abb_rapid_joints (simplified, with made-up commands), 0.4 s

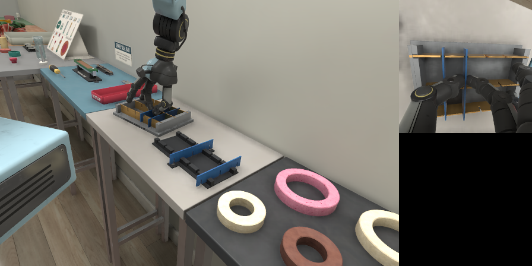R joints 20 40 18 110 -1 34 -72, 677 -13 929, -1 19 -98, 40 90 17, 0, tips 0 -12 175, 30 94 177, 0 8 178, -30 95 176. Torso joints 567. Camera -64 -345 1262, 87 19 -46, 26 -96 8
MoveAbsJ [20.1,40.0,17.8,109.7,-0.5,33.6,-72.0], v10, fine, tool0;
g_MoveTo 0.0;
Set_thumb [0.0,-11.8,175.0];
Set_index [30.3,94.3,176.7];
Set_middle [0.0,8.1,177.6];
Set_ring [-30.3,95.0,176.0];
Set_torso [567.5];

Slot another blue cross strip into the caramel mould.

MoveAbsJ [20.3,40.6,17.9,110.1,-0.5,32.5,-72.3], v20, fine, tool0;
Set_thumb [0.0,3.5,167.3];
Set_index [30.3,94.2,176.8];
Set_middle [0.0,-16.3,164.5];
Set_ring [-30.3,94.8,176.1];
